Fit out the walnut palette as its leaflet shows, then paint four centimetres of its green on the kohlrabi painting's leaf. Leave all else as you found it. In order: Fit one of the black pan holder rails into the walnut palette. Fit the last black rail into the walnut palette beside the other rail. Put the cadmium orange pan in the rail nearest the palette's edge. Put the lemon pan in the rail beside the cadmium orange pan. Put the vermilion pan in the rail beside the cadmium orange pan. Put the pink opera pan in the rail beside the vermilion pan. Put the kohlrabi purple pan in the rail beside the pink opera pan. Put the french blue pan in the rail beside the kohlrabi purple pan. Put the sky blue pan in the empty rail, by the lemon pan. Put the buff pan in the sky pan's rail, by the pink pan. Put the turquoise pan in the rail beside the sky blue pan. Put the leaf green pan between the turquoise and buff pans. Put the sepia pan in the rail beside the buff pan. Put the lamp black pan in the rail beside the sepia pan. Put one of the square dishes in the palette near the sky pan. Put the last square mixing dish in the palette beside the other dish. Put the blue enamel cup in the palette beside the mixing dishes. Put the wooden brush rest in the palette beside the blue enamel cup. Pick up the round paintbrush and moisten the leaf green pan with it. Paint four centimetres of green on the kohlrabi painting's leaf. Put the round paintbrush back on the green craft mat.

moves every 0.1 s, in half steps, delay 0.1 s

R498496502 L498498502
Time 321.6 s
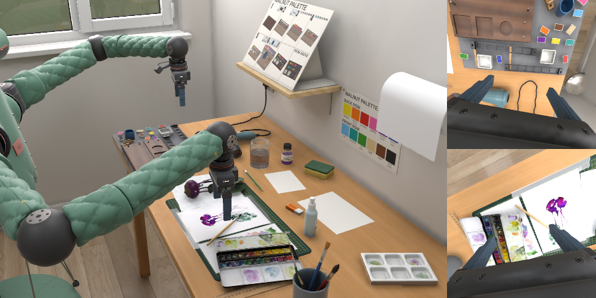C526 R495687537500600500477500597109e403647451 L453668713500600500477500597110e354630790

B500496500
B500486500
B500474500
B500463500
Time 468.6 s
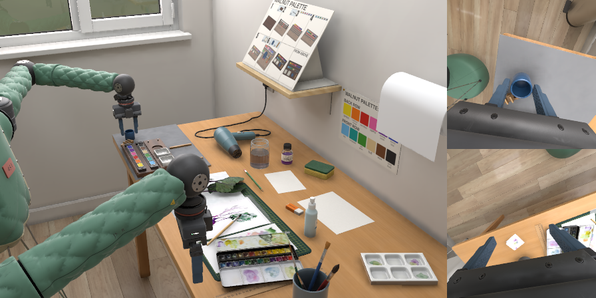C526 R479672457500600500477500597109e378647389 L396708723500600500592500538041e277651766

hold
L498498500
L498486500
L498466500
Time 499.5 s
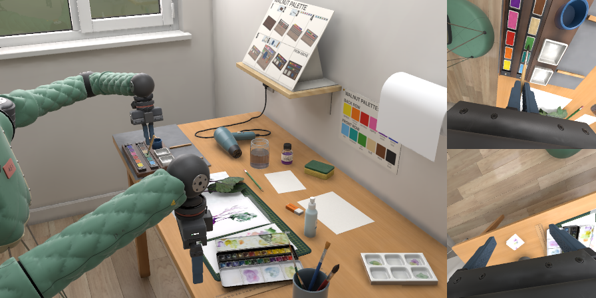C526 R479672457500600500477500597109e378647389 L429688652508597479592500538006e347663758

L498500502
L501498494
L503498490
L501498492
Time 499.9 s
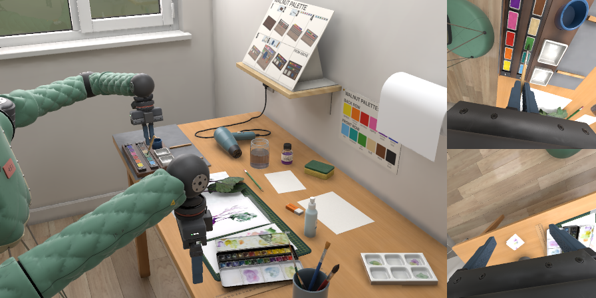C526 R479672457500600500477500597109e378647389 L429689651508597479592500538006e347663758

L498498500
L495498507
L494498511
L495498509
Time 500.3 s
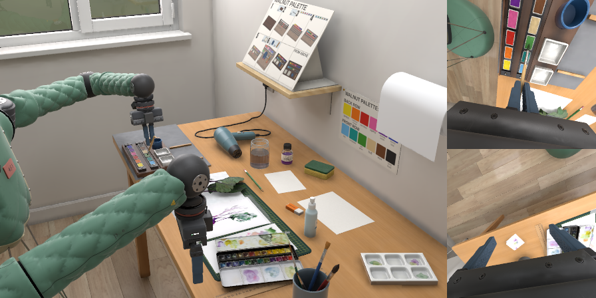C526 R479672457500600500477500597109e378647389 L429689651508597479592500538006e347663758

L498498502
L501498494
L501500490
L501500492
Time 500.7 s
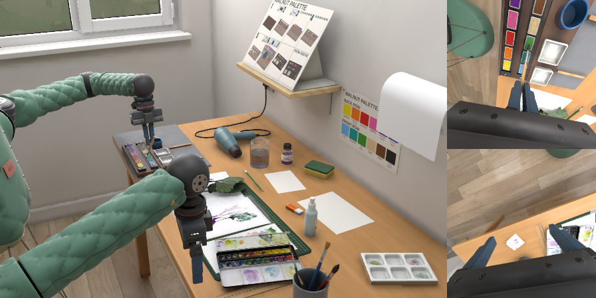C526 R479672457500600500477500597109e378647389 L430689651508597479592500538006e347663758

L498498500
L495498507
L494498511
L495498509
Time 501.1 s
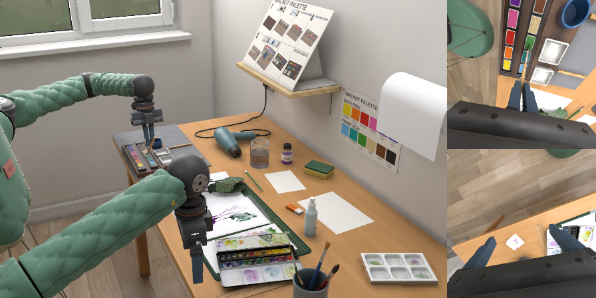C526 R479672457500600500477500597109e378647389 L429689651508597479592500538006e348663758

L498498502
L501498494
L503498490
L501498490
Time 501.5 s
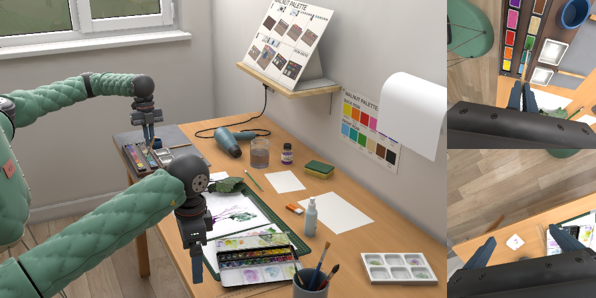C526 R479672457500600500477500597109e378647389 L430689651508597479592500538006e347663758

L498498500
L495498507
L494498511
L495498509
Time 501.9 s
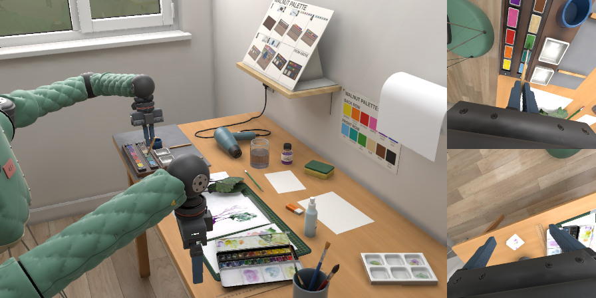C526 R479672457500600500477500597109e378647389 L430689651508597479592500538006e348663758

L498500502
L501500494
L501498490
L501498490
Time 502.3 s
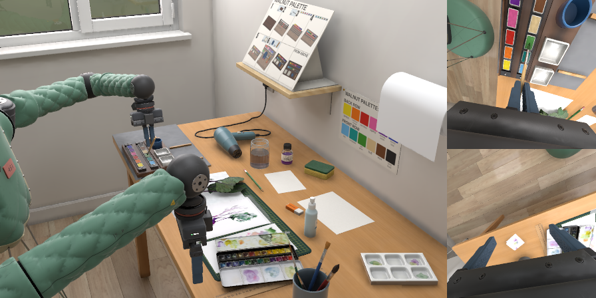C526 R479672457500600500477500597109e378647389 L430690650508597479592500538006e348664758

hold
hold
hold
L505472497500498498500e515486496
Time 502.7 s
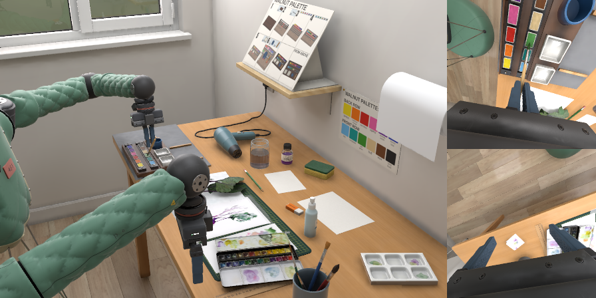C526 R479672457500600500477500597109e378647389 L430690649508597479592500538006e349664757

L514444490500492498500
L530426476500484500500
L548424461500476502500
L567440445500472500500
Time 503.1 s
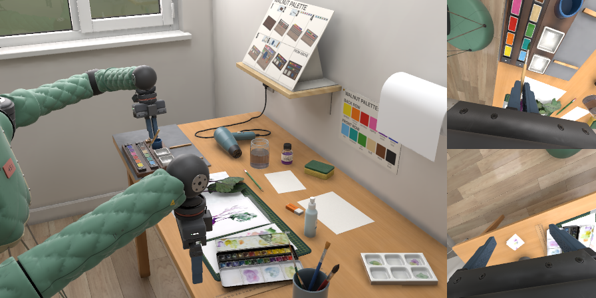C526 R479672457500600500477500597109e377647389 L435678645510597480589500546006e355659755

L574464434500470500500
L577482426500472500500e600482438
L577494426500474498500e595484433
L577496426500474498500
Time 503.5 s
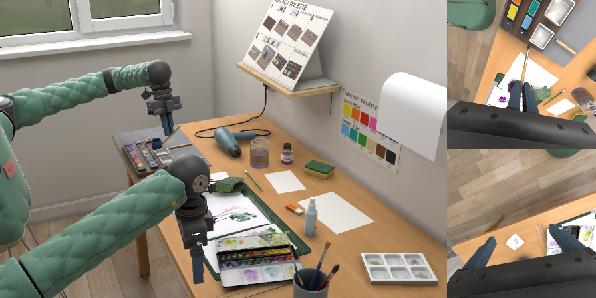C526 R479672457500600500477500597109e378647389 L452671630513598483577501564006e377654743

L577498426500472498500
L577498428500472498500
L575498430498474498500
L575500430498474498500
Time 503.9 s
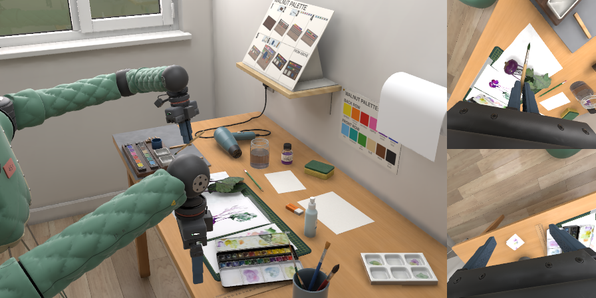C526 R479672457500600500477500597109e377647389 L470671614517598486562501579006e395651727

L575498430500474498500
L575498430500474498500e565484413
L575498428500472498500
L573498430500472498500
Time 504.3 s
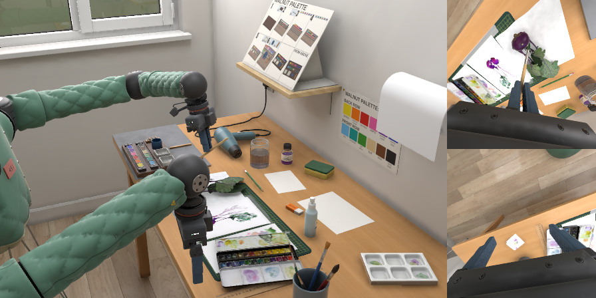C526 R479672457500600500477500597109e377647389 L487671598519598490545500589006e410648710

L571498432500474498500
L573498432500474498500
L570500435500474498500
L566516437498472498500e540500405
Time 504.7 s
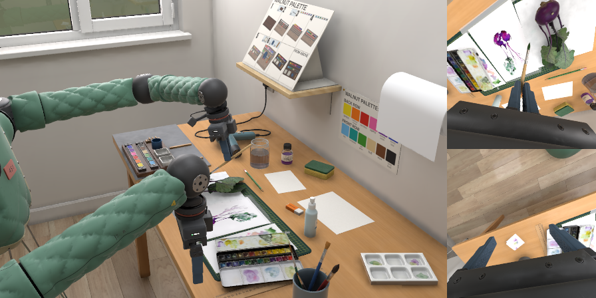C526 R479672457500600500477500597109e378648389 L503671582520598495526500597006e421646690

L563538444498470498500
L548564465500470498500
L533586479500472498500
L522580491500476498500
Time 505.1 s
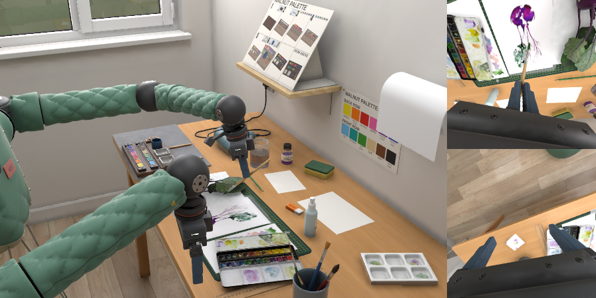C526 R479672457500600500477500597109e378647389 L515682571521598499503500600006e428647673

L513566496500482500500e509536469
Re510504503 L504536499e505520480
L498514500
L498504502
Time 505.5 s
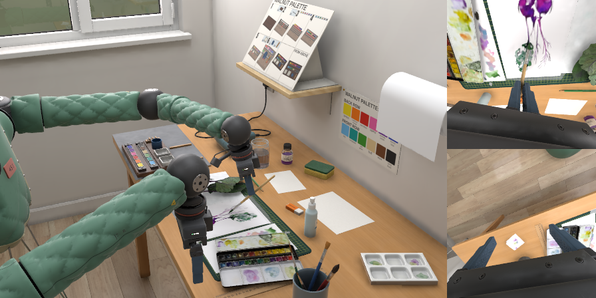C526 R479672457500600500477500597109e377647389 L518695569521598502493500600006e429654669

L498498502
hold
hold
hold
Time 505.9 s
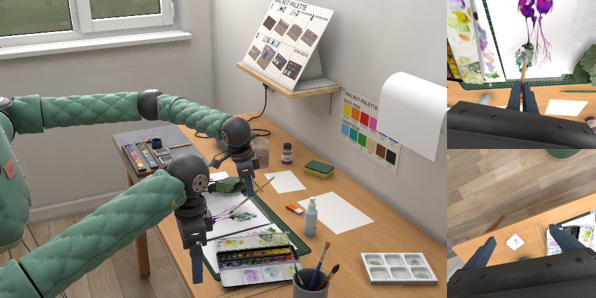C526 R479672457500600500477500597109e378647389 L518695569521598502493500600006e429655669

hold
hold
L504500503
L512504502
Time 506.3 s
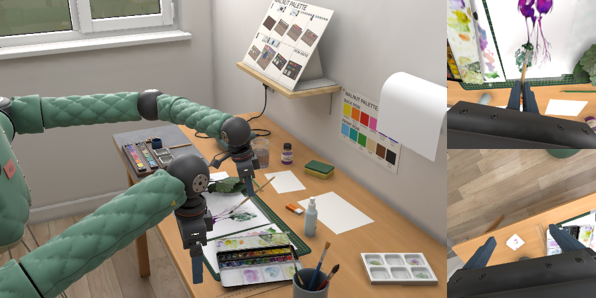C526 R479672457500600500477500597109e378647389 L518695569521598502493500600006e429655669

L514504502500498500500
L514504502
L514502502500500498500
L512502504
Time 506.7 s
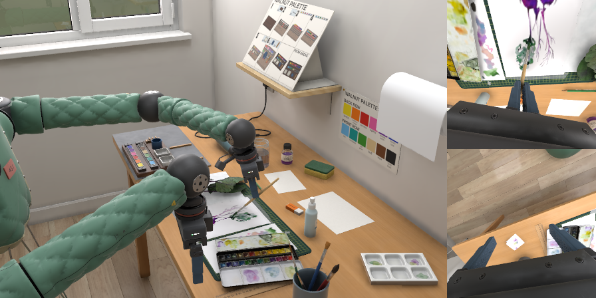C526 R479672457500600500477500597109e378647389 L522697570521598502492500600006e430655667

L508502503
L506502503
L506500501
L506500501
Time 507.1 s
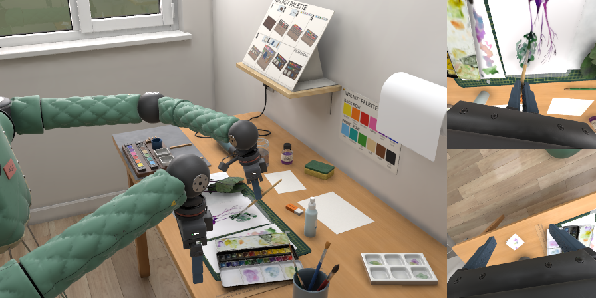C526 R479672457500600500477500597109e378647389 L524698570522598502493500600006e430656666

L506500503
L506500503
L506500501
L506498501
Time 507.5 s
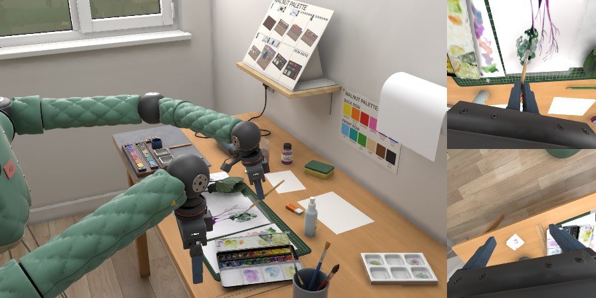C526 R479672457500600500477500597109e378647389 L526699570522598502493500600006e430656664

L506498501
L506498501
L506500503
L506500503
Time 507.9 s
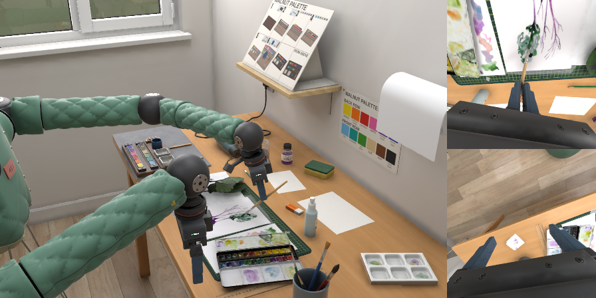C526 R479672457500600500477500597109e378647389 L528699570522598502493500600006e431656663

L506498503
L508498501
L508498501
L506500503
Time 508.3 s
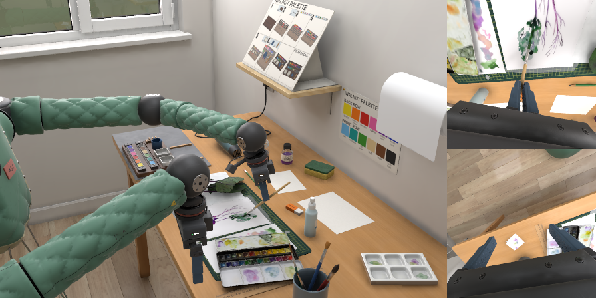C526 R479672457500600500477500597109e378647389 L530700570522598502493500600006e431657662

L506500503
L508498503
L508498501
L506498501
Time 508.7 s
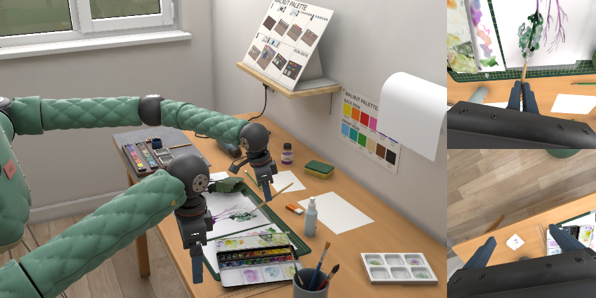C526 R479672457500600500477500597109e378647389 L532700571522598502492500600006e431657660

L506500501e503502478
L506500503e505500477
L506498503
L506498501
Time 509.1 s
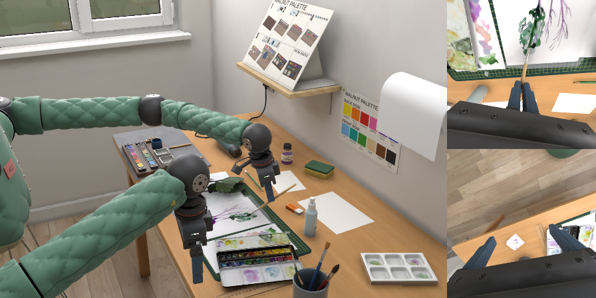C526 R479672457500600500477500597109e378647389 L534701571522598502493500600006e431656659

L508498501
L506496503
L502480502
L500462502
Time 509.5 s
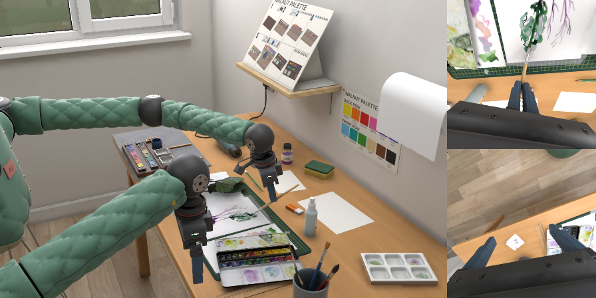C526 R479672457500600500477500597109e378647389 L536701571522598502493500600006e432656658

L495448503499500506500
L491442505499500510500
L485446508498500512500
L480454509499500510500e505478480
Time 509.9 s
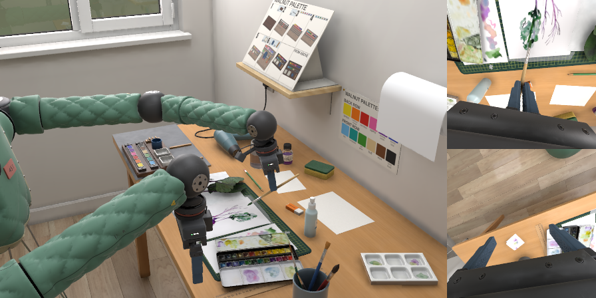C526 R479672457500600500477500597109e378647389 L535690571517599501493500600006e432652656

L485472506499500506500
L493488503
hold
hold
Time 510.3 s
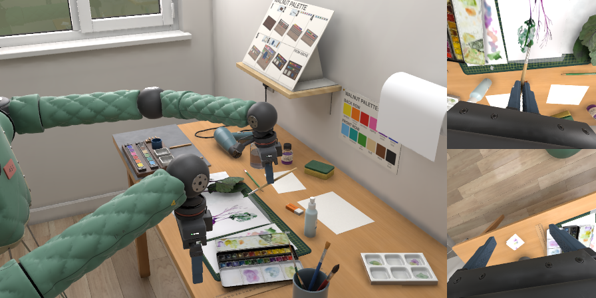C526 R479672457500600500477500597109e378647389 L533686572513599501493500600006e432648657

hold
hold
hold
L497468510497506493500
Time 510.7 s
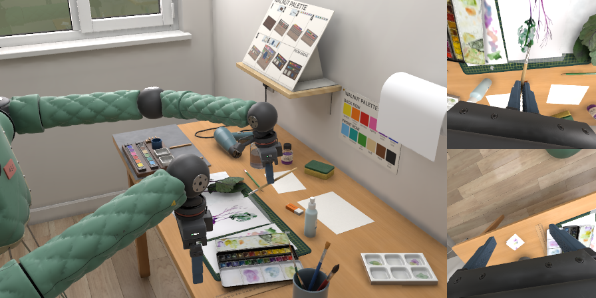C526 R479672457500600500477500597109e378647389 L533686572513599501493500600006e432648657

L497438520496510485500
L497418536493514479500
L495416546492520475500
L499430561492520473500e479490572
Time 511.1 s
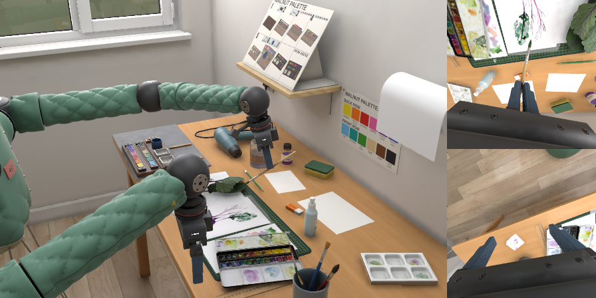C526 R479672457500600500477500597109e378647389 L533673578525597495502504600006e430645665

L501450573492520475500e472500581
L502466583492520475500
L503476589492520475500
L503482593492520475500
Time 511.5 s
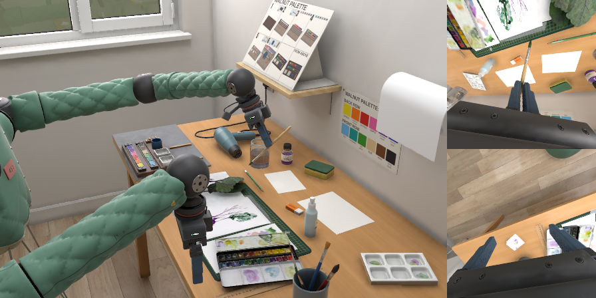C526 R479672457500600500477500597109e378648389 L534663594543589485519508598006e423644686

L500484595492518473500e458538583
L500484595492518473500e452536582
L498484595492520475500
L498490597492520475500
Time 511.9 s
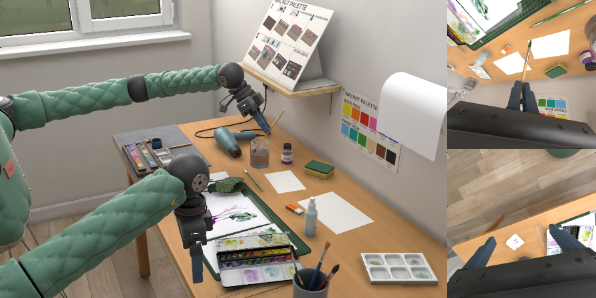C526 R479672457500600500477500597109e377647389 L534660615556578472534508594006e412651707

L500488599490520472500
L498490599490520472500e447548559
L498490599492520473500e450542551
L496494596492518473500
